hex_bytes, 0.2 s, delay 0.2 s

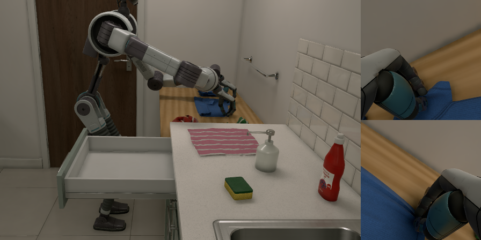R 333 683 2119, 2 100 0, 100 -2 4, 1, tips 22 49 151, 29 70 153, 6 71 153. L 392 682 2415, 2 100 0, -97 2 -25, 0, tips 23 -50 151, 30 -70 153, 6 -71 153. Base. Camera 1503, 2 33 94, 100 -5 0

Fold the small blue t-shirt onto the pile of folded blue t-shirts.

7FD7FA7B6800800800FF68008008008008008008008008007F680E78B800800800FFF80080080080180D801800800800800800800
